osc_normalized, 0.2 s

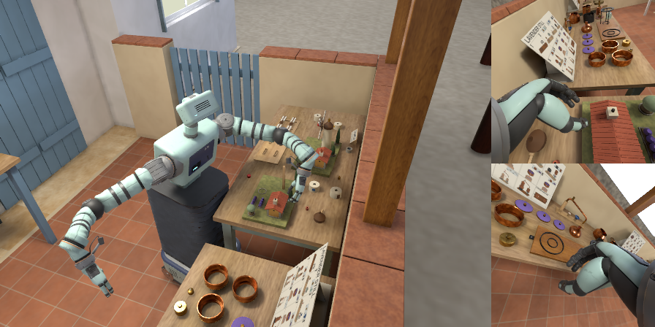R 280 -709 166, 3 6 -100, 96 -27 1, 27, tips 13 19 104, 20 59 105, 5 59 105. L 587 71 148, -47 -18 -86, -65 73 21, 31, tips 13 -17 105, 21 -61 106, 5 -61 105. Base. Camera 1118 -981 1231, -47 64 -60, 82 57 -4

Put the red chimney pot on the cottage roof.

[0.000, 0.000, 0.000, 0.000, 0.000, 0.000, 0.32, 0.000, 0.000, 0.000, 0.000, 0.000, 0.000, 0.000, 0.000, 0.000, 0.064, 0.062, -0.034, 0.158, -0.033, 0.278, 0.22, 0.000, 0.000, 0.000, 0.000, 0.000, 0.000, 0.000, 0.000, 0.000, 0.000, 0.000, 0.000]
